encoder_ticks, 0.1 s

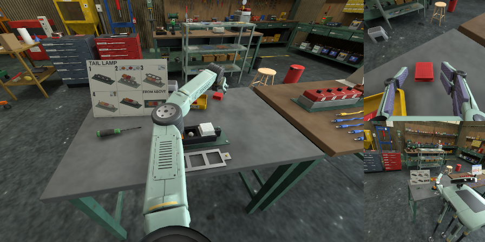R joints -5 94 84 50 103 52 -16, 1015 -331 80, 62 -39 -68, -54 -84 -1, 75. Torso joints 615. Base. Head -7 40. Camera 241 -10 494, 76 -9 -64, -11 -99 0
1996,3118,3001,2612,3219,2638,1867,75,615,0,0,2048,1973,2504

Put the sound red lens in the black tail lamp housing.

1998,3115,3002,2610,3222,2633,1866,75,615,0,0,2048,1974,2504
